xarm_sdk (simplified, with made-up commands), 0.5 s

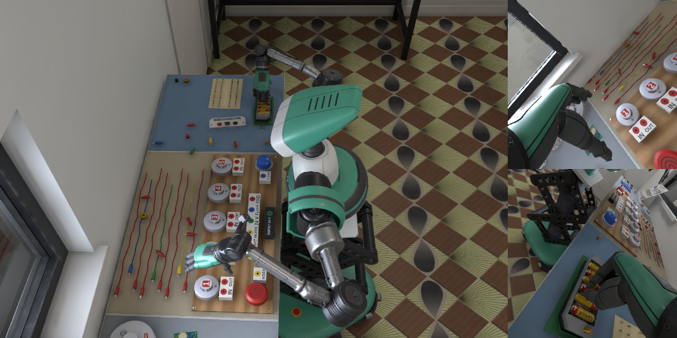R 235 -563 58, -1 -1 -100, 0 100 -1, 0, tips 15 37 124, 16 53 126, 6 44 75, -10 40 66, -21 39 60. L 359 375 245, 0 0 -100, -97 26 0, 96, tips 15 12 123, 21 -106 124, 4 -106 125, -13 -107 122, -28 -104 102. Base. Camera 144 1095 1563, 6 -64 -77, -100 -5 -4
right.set_servo_cartesian([234.7, -562.6, 58.2, -179.7, -0.4, 179.8])
right.set_gripper_position(0)
right.move_thumb(15.2, 36.6, 124.1)
right.move_index(16.4, 52.6, 125.9)
right.move_middle(5.7, 43.7, 74.6)
right.move_ring(-10.2, 40.0, 66.0)
right.move_little(-21.3, 39.0, 59.5)
left.set_servo_cartesian([358.6, 375.2, 245.1, -179.9, 0.1, -104.9])
left.set_gripper_position(850)
left.move_thumb(15.1, 12.0, 123.1)
left.move_index(21.1, -105.7, 124.2)
left.move_middle(4.0, -106.2, 125.3)
left.move_ring(-12.5, -106.9, 121.5)
left.move_little(-28.1, -104.4, 102.2)
base.move(0.0, 0.0, 0.0)

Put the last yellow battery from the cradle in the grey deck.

right.set_servo_cartesian([237.0, -563.4, 45.6, -179.7, -0.4, 179.7])
right.set_gripper_position(1)
right.move_thumb(16.2, 44.6, 122.5)
right.move_index(17.9, 44.9, 123.3)
right.move_middle(6.2, 43.7, 72.2)
right.move_ring(-10.2, 40.0, 64.0)
right.move_little(-21.3, 39.0, 58.0)
left.set_servo_cartesian([358.6, 375.0, 245.2, -179.9, 0.1, -104.9])
